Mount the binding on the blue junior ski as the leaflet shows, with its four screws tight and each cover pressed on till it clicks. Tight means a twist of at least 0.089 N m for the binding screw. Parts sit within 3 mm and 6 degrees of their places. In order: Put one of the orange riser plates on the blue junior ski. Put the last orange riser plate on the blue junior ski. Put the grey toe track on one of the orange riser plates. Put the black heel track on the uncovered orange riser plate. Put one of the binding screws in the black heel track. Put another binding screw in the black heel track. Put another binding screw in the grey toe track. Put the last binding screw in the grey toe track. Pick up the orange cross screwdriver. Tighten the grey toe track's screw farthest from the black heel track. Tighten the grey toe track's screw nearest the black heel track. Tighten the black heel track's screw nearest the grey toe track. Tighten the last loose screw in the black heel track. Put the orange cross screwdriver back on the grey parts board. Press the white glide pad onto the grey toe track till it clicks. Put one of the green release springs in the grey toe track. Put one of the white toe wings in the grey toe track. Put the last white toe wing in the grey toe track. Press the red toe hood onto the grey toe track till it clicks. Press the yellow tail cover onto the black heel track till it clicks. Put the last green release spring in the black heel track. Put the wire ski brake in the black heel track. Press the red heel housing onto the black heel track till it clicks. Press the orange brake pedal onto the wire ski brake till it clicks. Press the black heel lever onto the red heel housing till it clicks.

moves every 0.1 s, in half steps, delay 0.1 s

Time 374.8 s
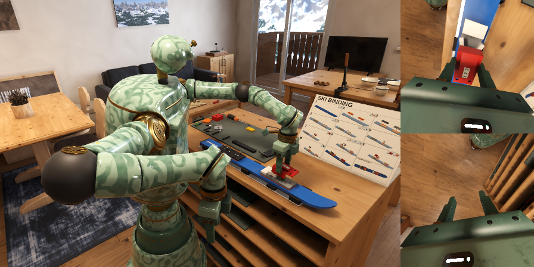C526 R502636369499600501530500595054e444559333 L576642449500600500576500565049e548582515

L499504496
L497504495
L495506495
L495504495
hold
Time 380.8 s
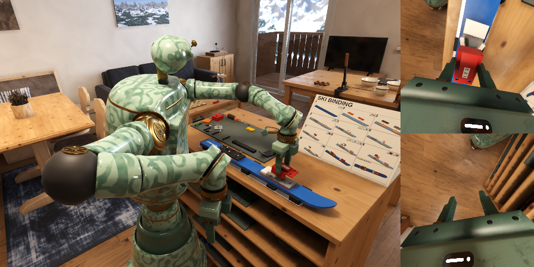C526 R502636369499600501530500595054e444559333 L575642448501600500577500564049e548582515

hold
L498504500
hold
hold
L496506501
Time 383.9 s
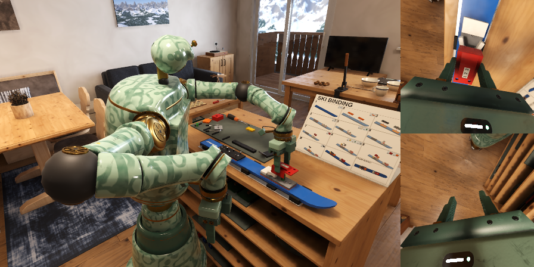C526 R502636369499600501530500595054e444559333 L575642449507599491580500560049e549583522

L500514502
L500518500
L500524500
L500526502
L500500500
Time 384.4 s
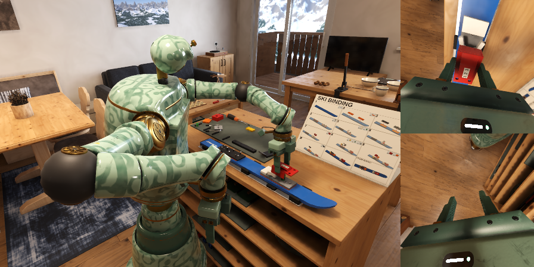C526 R502636369499600501530500595054e444559333 L576642449507599490580500560049e549584522

L500498502
L500500502
hold
hold
hold
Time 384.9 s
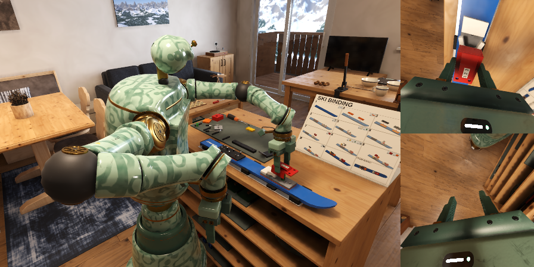C526 R502636369499600501530500595054e444559333 L576642449507599490580500560049e549584523

hold
L498502502
L498504502
hold
L500506500
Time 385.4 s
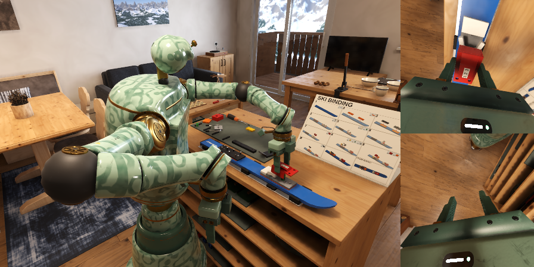C526 R502636369499600501530500595054e444559333 L575642449507599490580500560049e549584523

hold
L498506502
L500506502
hold
L500506500
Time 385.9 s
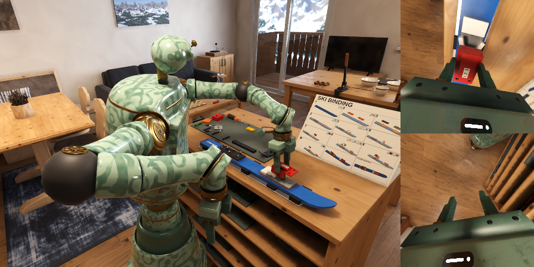C526 R502636369499600501530500595054e444559333 L576642449507599490580500560049e549584523

L498506500
L496506501
hold
L497506504
hold
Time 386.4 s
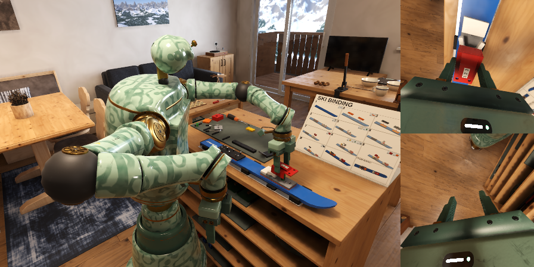C526 R502636369499600501530500595054e444559333 L575642449508599490580500560049e549584523

L499506504
L501506504
hold
L503506505
L504506503
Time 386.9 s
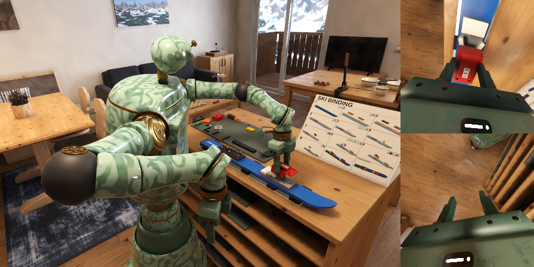C526 R502636369499600501530500595054e444559333 L575642449507599490580500560049e549584523

L504506501
L502506498
L502506498
L503504496
L501504496
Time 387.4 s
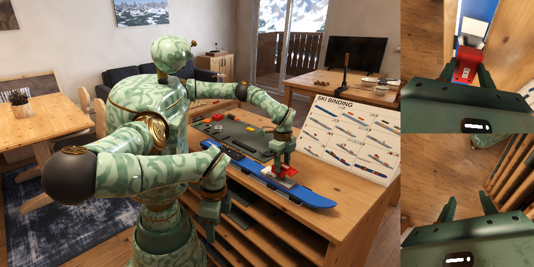C526 R502636369499600501530500595054e444559333 L576642449507599491580500560049e549584522

L498506498
hold
L500504500500500500500
hold
L500506500500502500500
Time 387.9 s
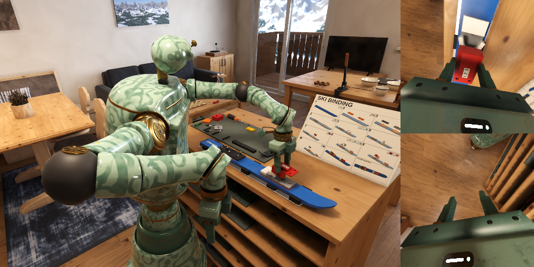C526 R502636369499600501530500595054e444559333 L576642448507599491580500560049e549584522

hold
L498506500
L496506501
L494506501
L493506503
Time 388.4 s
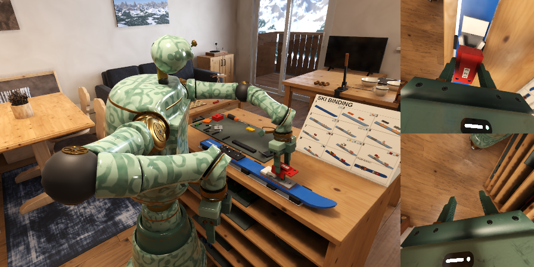C526 R502636369499600501530500595054e444559333 L576642448507599491581499559049e549584522

L493506505
hold
L497508505
L499508506
L499506506
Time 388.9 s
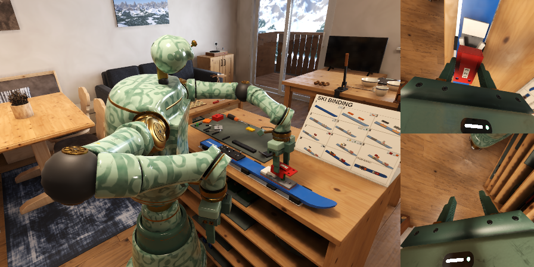C526 R502636369499600501530500595054e444559333 L575642449508599490581500559049e549584523

L501506506
L503506507
L505506507
L505506505
L505506503
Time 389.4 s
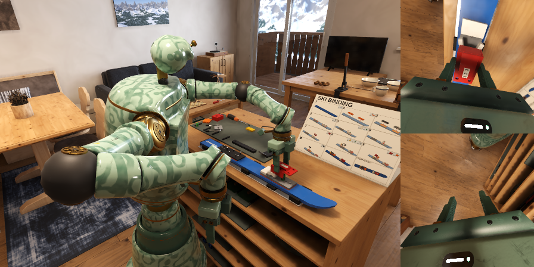C526 R502636369499600501530500595054e444559333 L575642450507599490581500559049e549584524

L507506504
L508506502
L510506500
L512506500
L512504500
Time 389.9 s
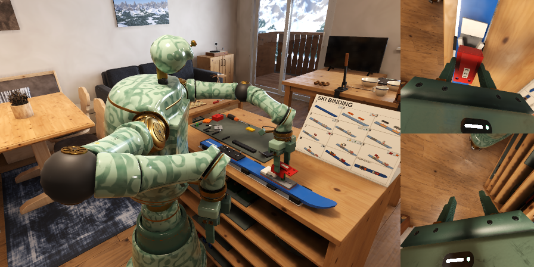C526 R502636369499600501530500595054e444559333 L576642449506599491581501559049e549584523

L508506502
L504506503500498498500
L501506504
L501506504500498498500
L502506502500498498500
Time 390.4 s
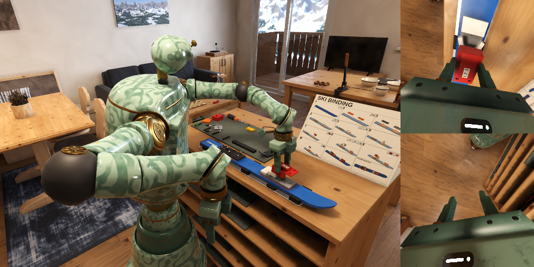C526 R502636369499600501530500595054e444559333 L576642449506599491580500560049e549584522

hold
L504506503500498500500
L504506501
L504506499
L502506498
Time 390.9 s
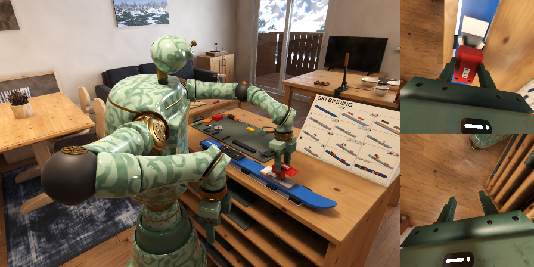C526 R502636369499600501530500595054e444559333 L576642449506599491579500561049e549584522

L502506500
hold
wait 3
L500504500
L499504496
hold
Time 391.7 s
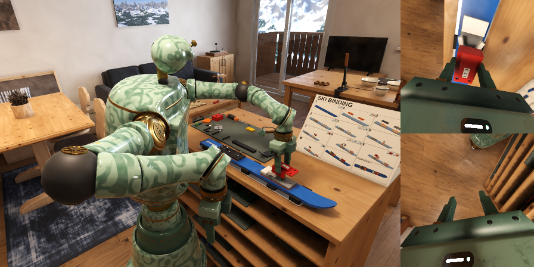C526 R502636369499600501530500595054e444559333 L576642449507599491579500561049e549584522

L496506497
hold
hold
L500504500
L500506500500502500500
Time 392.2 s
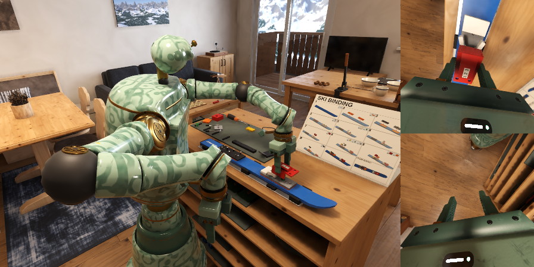C526 R502636369499600501530500595054e444559333 L576642448507599491579500561049e549584522

hold
L498506500
L496506499
L492506498
L492506500
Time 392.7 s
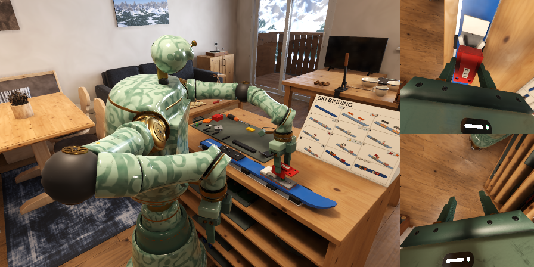C526 R502636369499600501530500595054e444559333 L576642448507599491580499560049e549584522

L493506503
L491506502
hold
L493506503
L493508505
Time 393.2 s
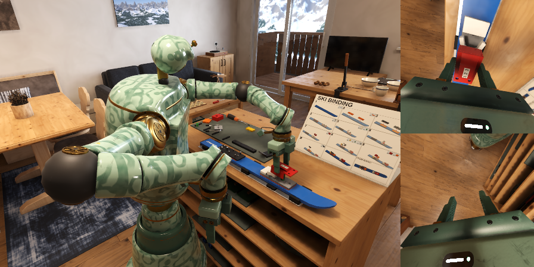C526 R502636369499600501530500595054e444559333 L575642448508599491580499560049e549583522

L493508505
L493506505
hold
L497508504
L499506504
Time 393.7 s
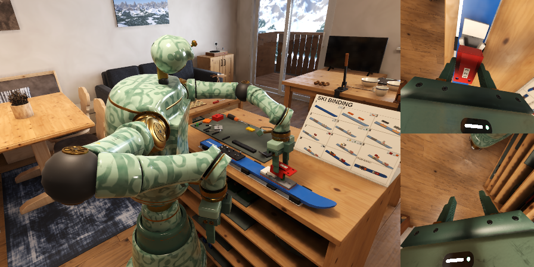C526 R502636369499600501530500595054e444559333 L574642449508599491580499560049e549583523

L501506506
hold
L503508507
L505506507
L507506506
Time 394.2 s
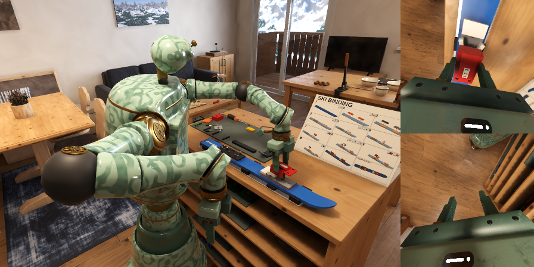C526 R502636369499600501530500595054e444559333 L575642450507599490580500560049e549584524

L507506506
L507506504
L510506502
hold
L512504502
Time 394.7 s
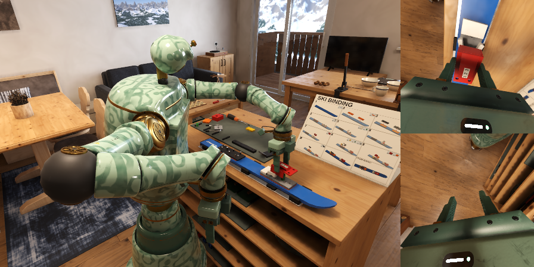C526 R502636369499600501530500595054e444559333 L575642450506599491580501560049e549584523

L514504501
L514506501
L514504503
L507506506
L503506505501498496500
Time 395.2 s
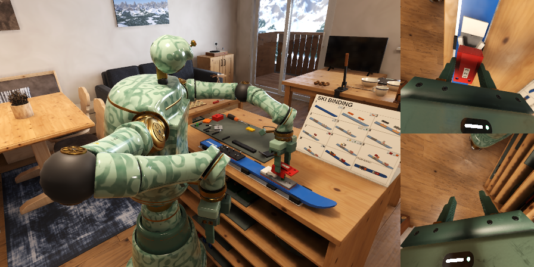C526 R502636369499600501530500595054e444559333 L576642449505599491580501560049e549584522

hold
L503506505500496498500
L502508502
L504506503500498500500
L505506503
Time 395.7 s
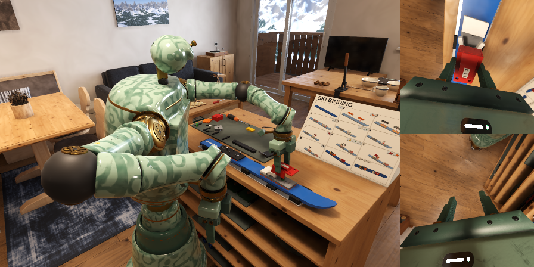C526 R502636369499600501530500595054e444559333 L576642449507599491578500562049e549584523

L506506501
L506506499
hold
L506504499
L505504497
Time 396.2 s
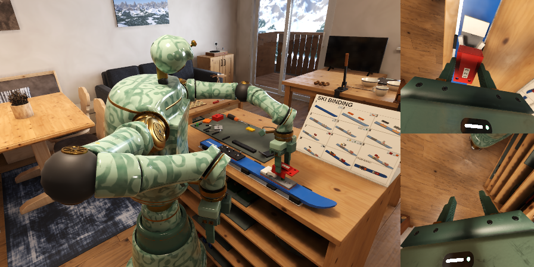C526 R502636369499600501530500595054e444559333 L576642449506599491578501563049e549584522

L505504497
L500504498
L498506498
L496506497
L495506497
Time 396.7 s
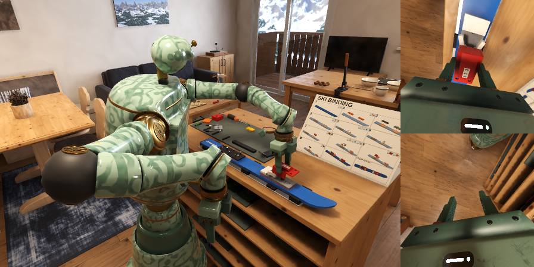C526 R502636369499600501530500595054e444559333 L576642448507599491578500562049e549584521

L492506498
L492506498
L492506498
L492506500
L491506502
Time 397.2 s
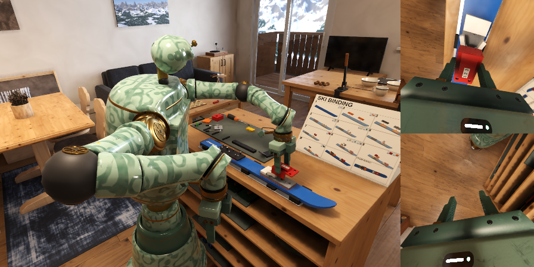C526 R502636369499600501530500595054e444559333 L576642448508599491578499562049e549583522

L489506502
hold
L489506502
L489508502
hold
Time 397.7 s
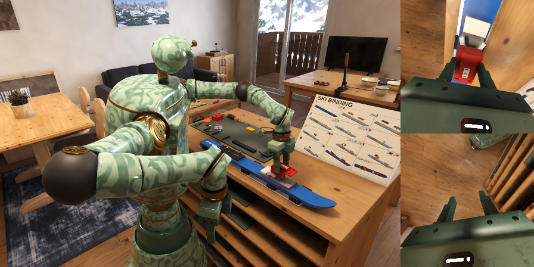C526 R502636369498600501530500595054e444559333 L575642449508599491578499562049e549583523

L489506502
hold
L492508500
L496506499502502502500
L498506500502504502500
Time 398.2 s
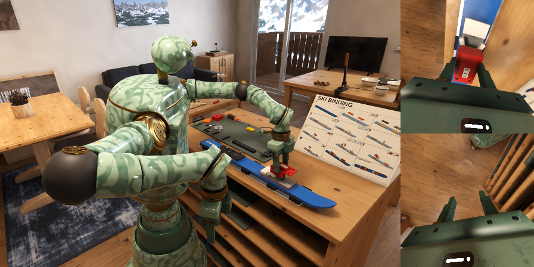C526 R502636369499600501530500595054e444559333 L575642449508599491578499562049e549583523

L500506500500504502500
L502506500
hold
L500506502
hold
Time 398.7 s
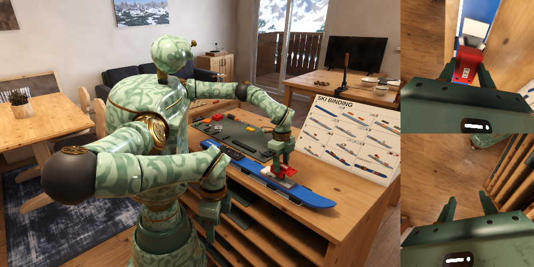C526 R502636369499600501530500595054e444559333 L575642449507599491580500561049e549584523

L502506502
L503506505
hold
L503506505
L505506503
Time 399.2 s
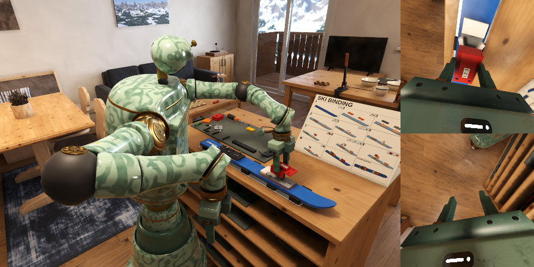C526 R502636369499600501530500595054e444559333 L575642449507599491580500561049e549584523

L508506502
hold
L504504499
L505504497
hold
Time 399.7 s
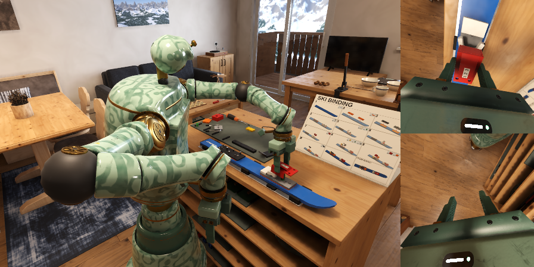C526 R502636369499600501530500595054e444559333 L576642449506599491580500561049e549584523

L502506498500502498500
L500506500
hold
hold
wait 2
L498506502500502500500
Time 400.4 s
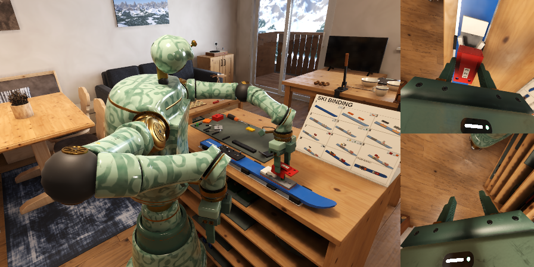C526 R502636369499600501530500595054e444559333 L576642449507599491580500560049e549584522

hold
L498506500500498500500
L498506500500492500500
hold
L498506500500502500500
